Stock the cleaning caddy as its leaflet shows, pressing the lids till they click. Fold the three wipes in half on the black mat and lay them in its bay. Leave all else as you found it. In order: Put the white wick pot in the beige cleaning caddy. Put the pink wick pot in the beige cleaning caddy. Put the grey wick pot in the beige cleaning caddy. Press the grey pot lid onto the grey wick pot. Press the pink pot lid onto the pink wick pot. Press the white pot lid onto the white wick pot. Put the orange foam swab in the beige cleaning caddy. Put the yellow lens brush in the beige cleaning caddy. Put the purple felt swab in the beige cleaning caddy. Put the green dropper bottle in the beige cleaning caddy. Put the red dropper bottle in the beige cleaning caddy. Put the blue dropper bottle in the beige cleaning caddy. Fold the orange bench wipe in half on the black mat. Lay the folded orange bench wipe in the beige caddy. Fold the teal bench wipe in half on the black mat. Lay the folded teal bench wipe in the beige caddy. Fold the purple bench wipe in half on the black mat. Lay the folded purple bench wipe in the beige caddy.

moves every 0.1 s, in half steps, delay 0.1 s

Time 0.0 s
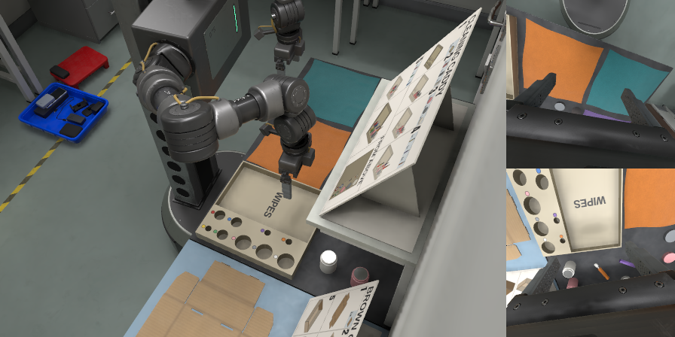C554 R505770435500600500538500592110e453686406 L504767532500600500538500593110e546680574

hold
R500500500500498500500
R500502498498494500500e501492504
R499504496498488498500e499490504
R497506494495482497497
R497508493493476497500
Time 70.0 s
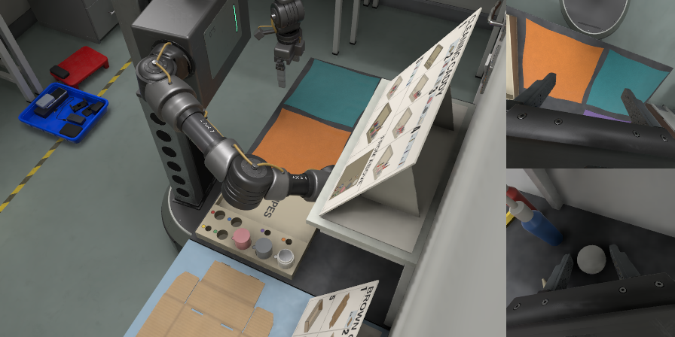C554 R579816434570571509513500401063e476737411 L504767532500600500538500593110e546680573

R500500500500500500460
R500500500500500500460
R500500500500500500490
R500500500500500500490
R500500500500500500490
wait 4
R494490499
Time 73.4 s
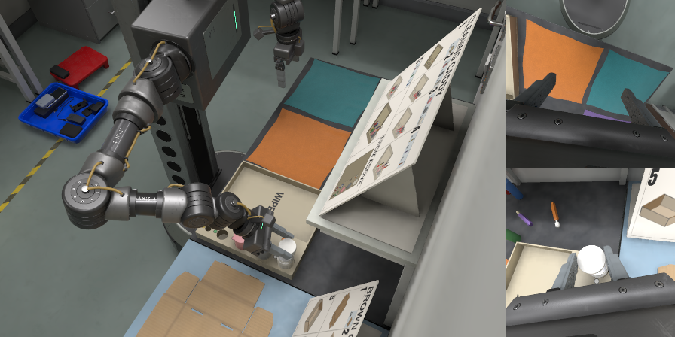C554 R499793397570570491488500401044e391726395 L504767532500600500538500593110e546680573

R493526497
hold
R498504500
hold
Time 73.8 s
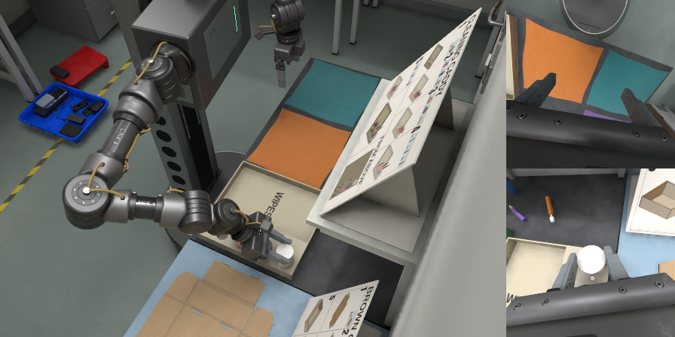C554 R498798397570571491488500401044e390727395 L504767532500600500538500593110e546680573

hold
hold
R500506502
R500510502
R500512500
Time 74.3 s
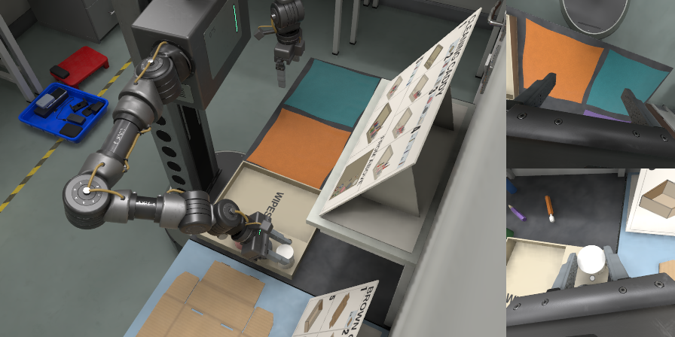C554 R498799397570571491488500401044e390727395 L504767532500600500538500593110e546680573

R500510500
R500510500
R500510500
R500508500
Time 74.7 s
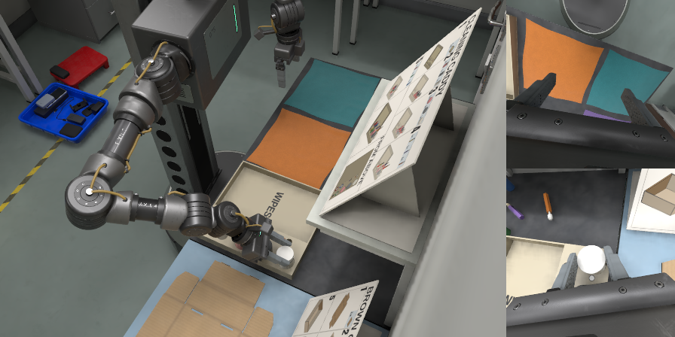C554 R498801397570571491488500401044e391728395 L504767532500600500538500593110e546680573

R500506500
R500504500
hold
hold
R502508500
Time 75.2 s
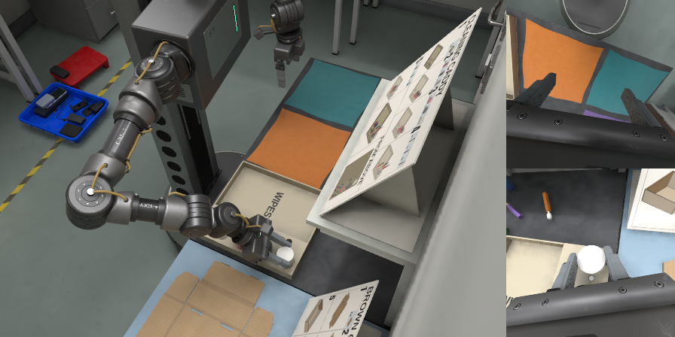C554 R498802397570570491488500401044e391728395 L504767532500600500538500593110e546680573

R502512500
R502514500
R502518500
R504522499
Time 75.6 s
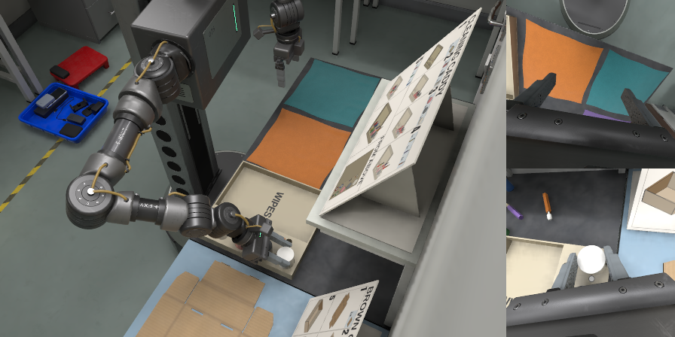C554 R498802397571570491488500401044e392728395 L504767532500600500538500592110e546680573

R502524500
R502526500
hold
R500526500503500506500
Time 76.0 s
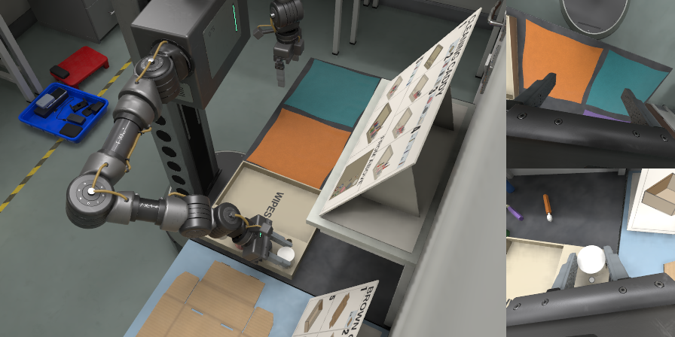C554 R498802397572569490487499401044e392728395 L504767532500600500538500592110e546680573

hold
hold
R498528500502500508500
R498530500
R498530500502500510500
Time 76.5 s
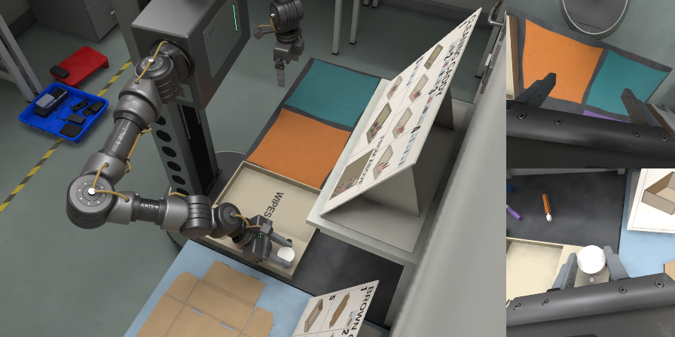C554 R498802397571569490487499401044e392728395 L504767532500600500538500592110e546680573

R496532501
R496532501504498509500
hold
hold
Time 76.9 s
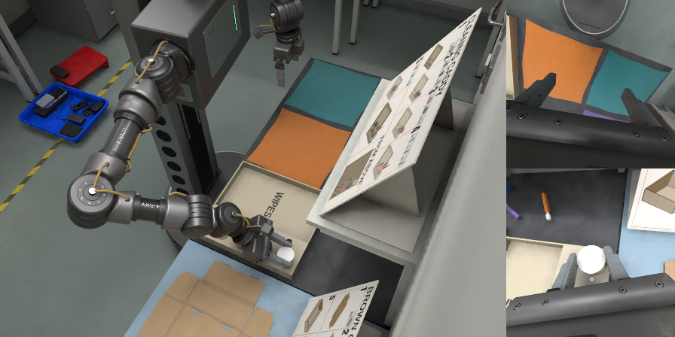C554 R498802397571570490487500401044e392728394 L504767532500600500538500593110e546680573

R498524500
R498518500501500506500
R498510500501500504500
R498502500
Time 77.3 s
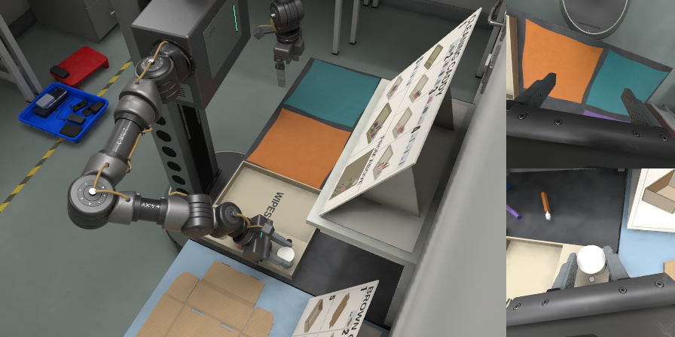C554 R498802397570571490487499401044e393728394 L504767532500600500538500593110e546680573

R498496500502498502500
R500490500500498500500
R500490502500500498500
hold
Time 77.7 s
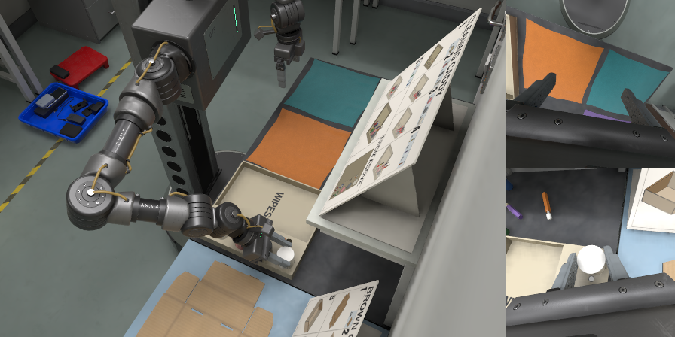C554 R498801397570571491488500401044e392728395 L504767532500600500538500593110e546680574

R500500500
hold
hold
hold
R500502502
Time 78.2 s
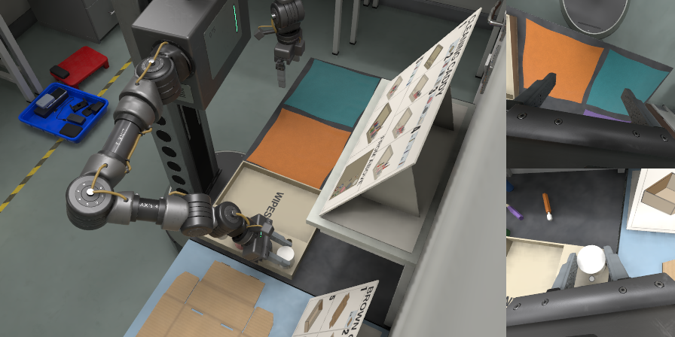C554 R498801397570571491487500401044e391728395 L504767532500600500538500593110e546680574

R500504502
R500506500
R500506500
hold
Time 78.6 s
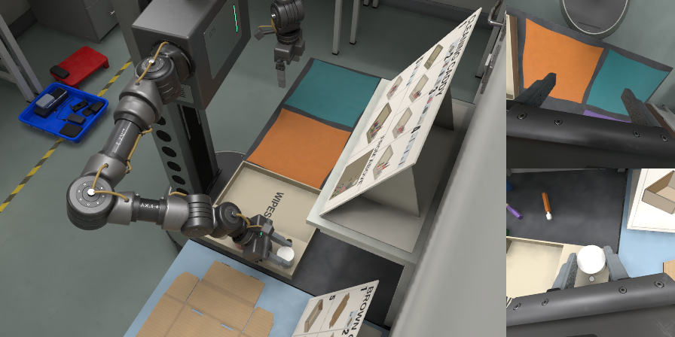C554 R498802397570571491487500401044e392728395 L504767532500600500538500593110e546680573

hold
hold
R500500500500500500518
hold
hold
